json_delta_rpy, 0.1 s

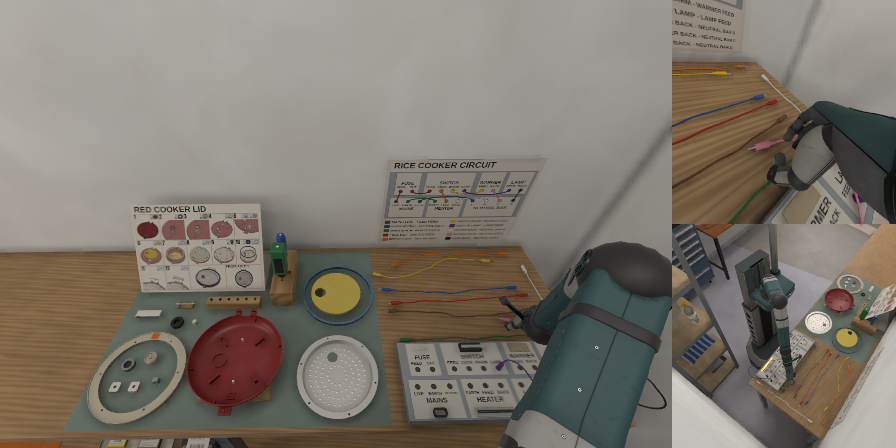R 576 -296 49, 28 18 -94, 54 -84 0, 12, tips 17 28 107, 17 67 108, 6 44 74. Base. Camera 24 182 883, 74 8 -66, 10 -99 0

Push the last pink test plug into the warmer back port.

{"arm": {"position": {"x": 1.7, "y": 0.0, "z": -1.0}, "rotation": {"roll": -1.1, "pitch": 0.9, "yaw": 1.8}}}
